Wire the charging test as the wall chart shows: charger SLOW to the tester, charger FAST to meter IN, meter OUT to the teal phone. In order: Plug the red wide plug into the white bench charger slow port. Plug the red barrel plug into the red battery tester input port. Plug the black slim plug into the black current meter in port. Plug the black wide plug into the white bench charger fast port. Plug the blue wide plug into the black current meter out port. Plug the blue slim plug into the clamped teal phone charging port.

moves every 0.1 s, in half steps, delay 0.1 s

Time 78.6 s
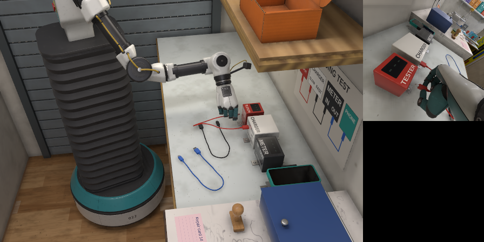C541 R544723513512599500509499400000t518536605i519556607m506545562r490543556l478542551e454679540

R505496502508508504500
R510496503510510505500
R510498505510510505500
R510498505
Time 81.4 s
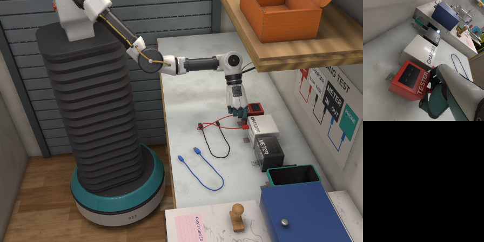C541 R553723514509599507507507400004t513533606i518560607m506545562r490543556l478542551e465673546

R488476502t500499499
R488470502t501500500i500501500m500499502r500499502l500499501
R484460503t503500500i500501500m500498507r500498504l500498504
R482456509498500501500t504499501m500498507r500497505l501497504
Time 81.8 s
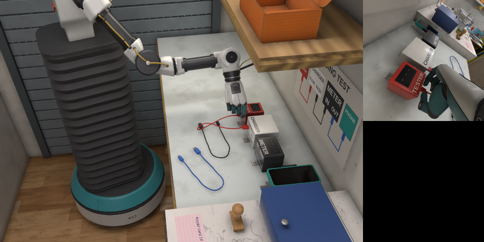C541 R551719514509599507509507401007t513531605i518562607m506545564r490542557l478541551e463674544

R478454533496500501500i500501501m500499507r500499506l501499505
R474458564494498502500m500500505
R472462601494494500500m500501504r500500504l500500502
R472464625493492498500l500500502
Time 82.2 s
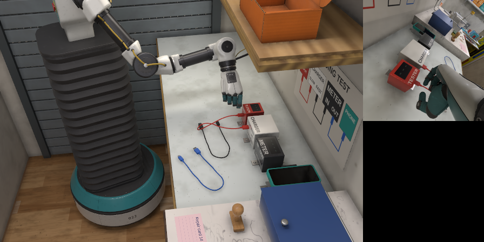C541 R547711522508600505510504401007t517531606i518563608m506543572r490541563l478540557e460676543

R475466634495490498500r500500502
R478468629497490497500r500500501l500500502
R484474605499490496500
R486480579501492496500l501500501
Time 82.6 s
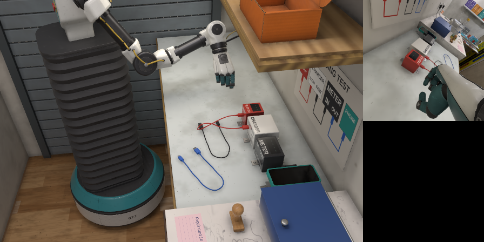C541 R543705547510599502517500401008t517531606i518563608m506544574r490540566l478539559e458682559

R492488543
hold
hold
hold
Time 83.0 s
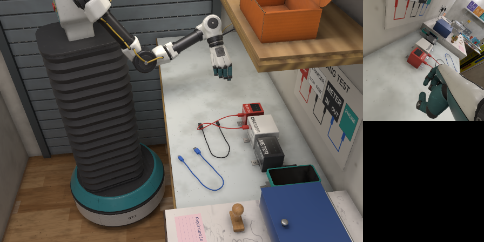C541 R542704555512599502519500402008t517531606i518563608m506544574r490540566l479539559e456684567

B500499499
B499494497
B498488493
B497481489
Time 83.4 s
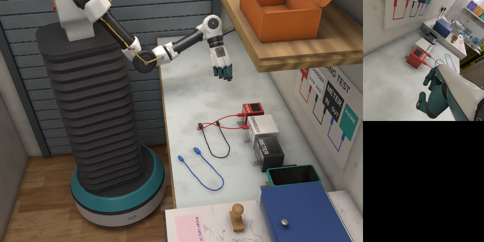C541 R542704553512599502519500402008t517531606i518563608m506544574r490540566l479539559e456684566

B495475485
B494468482
B493463479
B493459476
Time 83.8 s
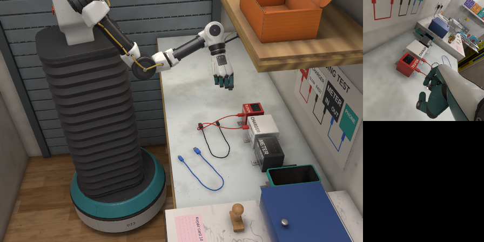C541 R541704535512599502514500401008t517531606i518563608m506544574r490540566l479539559e457684553

B492456474
B491452472
B490450471
B490449470
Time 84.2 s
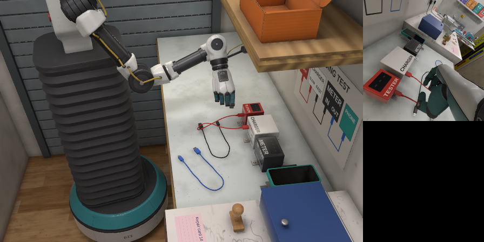C541 R539704505512599501507500400008t517531606i518563608m506544574r490540566l479539559e456684531

B490449471
B490450471
B491452472
B492454473
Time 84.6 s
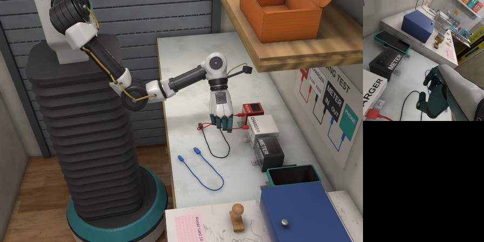C541 R533704472512599500498500400008t517531606i518563608m506544574r490540566l479539559e453684505

B492458476
B493462478
B494467481
B495472484
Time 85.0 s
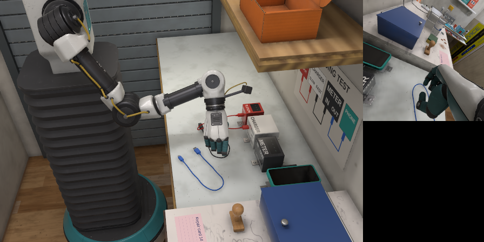C541 R527704446512599499491500400008t517531606i518563608m506544574r490540566l479539559e449684484

B496479488
B497486491
B499492495
hold
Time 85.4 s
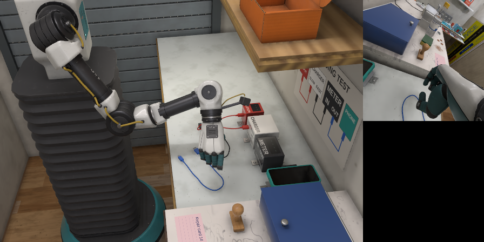C541 R523704433512599499488500401008t517531606i518563608m506544574r490540566l479539559e446684472

hold
hold
hold
hold
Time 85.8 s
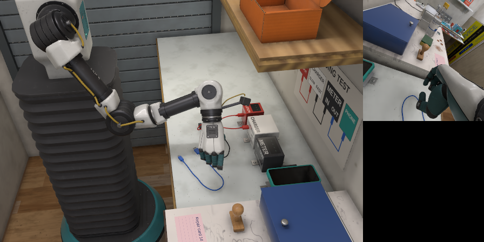C541 R524704434512599499488500401008t517531606i518563608m506544574r490540566l479539559e446684471

hold
hold
hold
hold
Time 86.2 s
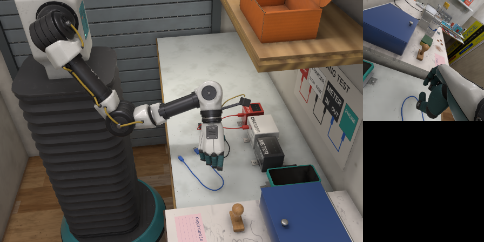C541 R523704433512599499488500401008t517531606i518563608m506544574r490540566l479539559e446684471

R501502521500496500500
R505508545500494500500
R510518575500488500500
R514522595498486501500
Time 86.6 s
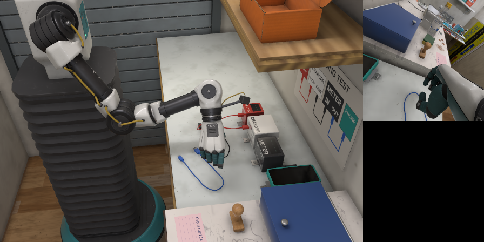C541 R524706438512599499491500400008t517531606i518563608m506544574r490540566l479539559e446684474

R516526611498482501500
R516528617500482500500
R515528609499482498500
R512528593499484498500
